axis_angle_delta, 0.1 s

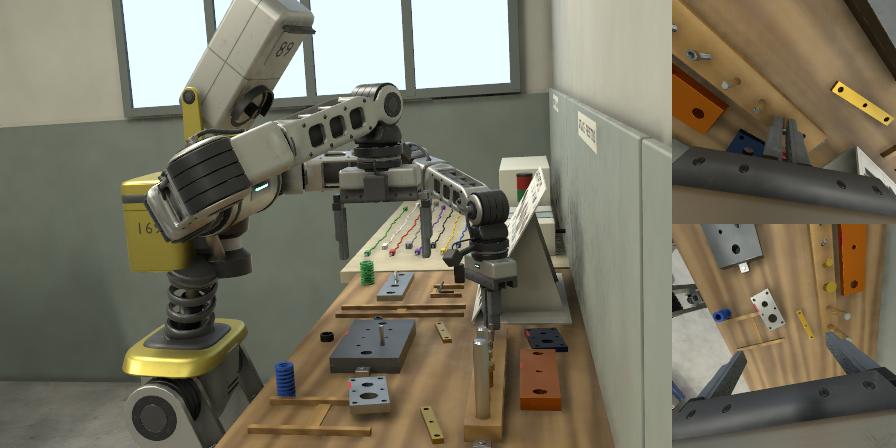R 370 -250 246, 0 0 -100, 100 -3 0, 110. L 507 54 46, 0 0 -100, -50 87 0, 7. Base. Camera 564 -1435 485, -21 96 -16, 98 21 -7

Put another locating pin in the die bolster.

left position: 0.0 0.0 1.2; gripper: 0.0
base: 0.0 0.0 0.0
